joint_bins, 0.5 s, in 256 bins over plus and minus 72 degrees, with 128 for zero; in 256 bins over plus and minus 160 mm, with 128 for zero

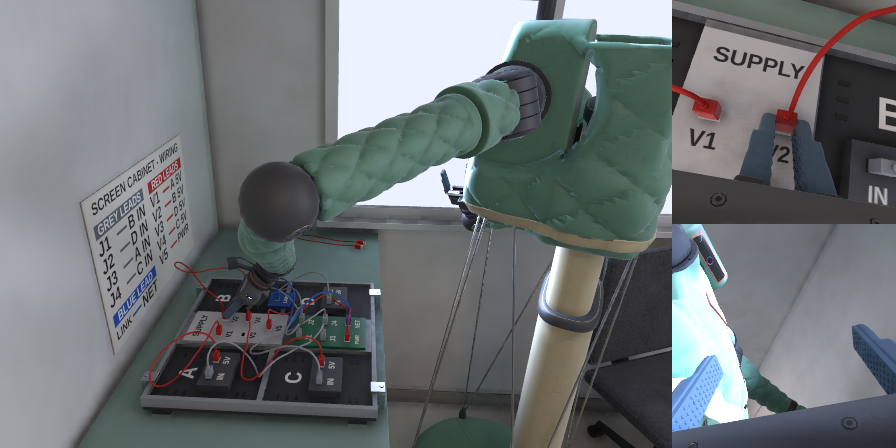R joints -45 29 -11 131 -8 76 58, 244 -188 1178, 20 47 86, 98 -15 -14, 110. L joints 74 70 -120 116 12 -60 111, 637 483 936, 58 28 -76, 43 -90 0, 16. Torso joints 932. Base. Camera -108 1272 1664, 44 -80 -41, -87 -48 1

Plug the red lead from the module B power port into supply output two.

128 128 128 128 128 128 128 255 127 127 128 127 128 128 128 0 128 128 128 128
